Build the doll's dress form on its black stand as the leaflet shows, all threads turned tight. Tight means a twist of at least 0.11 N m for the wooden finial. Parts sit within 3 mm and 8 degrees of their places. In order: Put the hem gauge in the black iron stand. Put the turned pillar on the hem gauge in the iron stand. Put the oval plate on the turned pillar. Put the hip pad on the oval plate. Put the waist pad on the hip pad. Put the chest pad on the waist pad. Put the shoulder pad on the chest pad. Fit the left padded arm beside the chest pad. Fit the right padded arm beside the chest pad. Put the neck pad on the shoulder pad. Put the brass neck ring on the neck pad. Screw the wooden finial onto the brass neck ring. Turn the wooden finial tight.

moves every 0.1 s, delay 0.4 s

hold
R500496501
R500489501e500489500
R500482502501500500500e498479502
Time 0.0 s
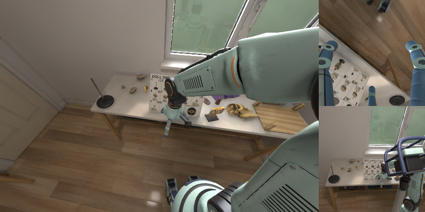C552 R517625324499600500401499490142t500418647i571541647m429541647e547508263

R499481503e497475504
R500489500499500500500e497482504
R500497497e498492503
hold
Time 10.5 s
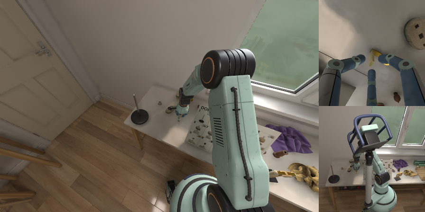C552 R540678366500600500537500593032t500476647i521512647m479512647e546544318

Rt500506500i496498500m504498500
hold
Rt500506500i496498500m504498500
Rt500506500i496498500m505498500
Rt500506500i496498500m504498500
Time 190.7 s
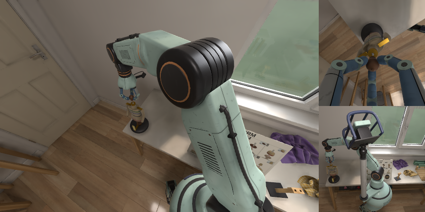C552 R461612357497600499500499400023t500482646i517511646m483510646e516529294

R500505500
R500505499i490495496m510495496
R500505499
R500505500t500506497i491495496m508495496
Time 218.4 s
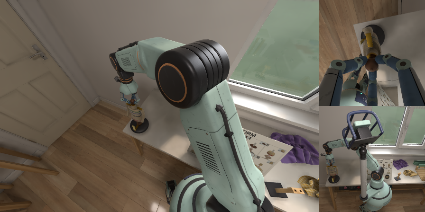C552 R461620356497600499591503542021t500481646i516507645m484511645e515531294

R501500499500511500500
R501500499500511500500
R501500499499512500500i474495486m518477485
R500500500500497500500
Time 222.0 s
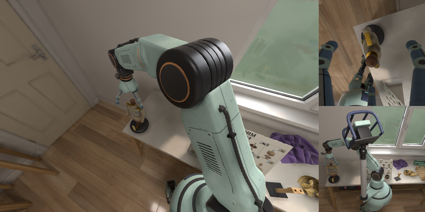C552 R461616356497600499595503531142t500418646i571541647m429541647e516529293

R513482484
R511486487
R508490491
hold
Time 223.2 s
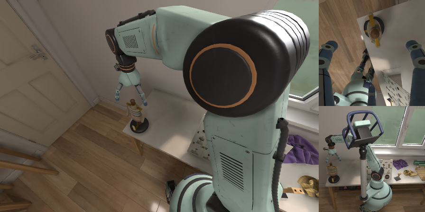C552 R469598346497600499595503531142t500418646i571541647m429541647e525519282

hold
hold
hold
hold
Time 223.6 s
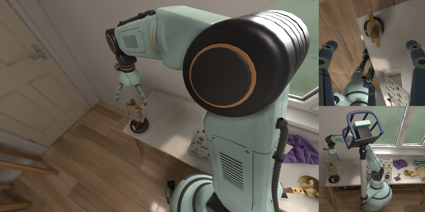C552 R469598346497600499595503531142t500418646i571541647m429541647e525519282

hold
hold
hold
hold
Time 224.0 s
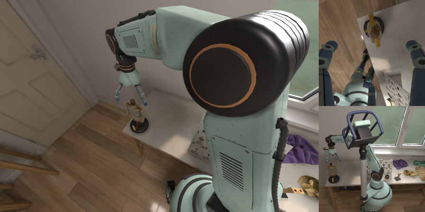C552 R469598346497600499595503531142t500418646i571541647m429541647e525519283

done
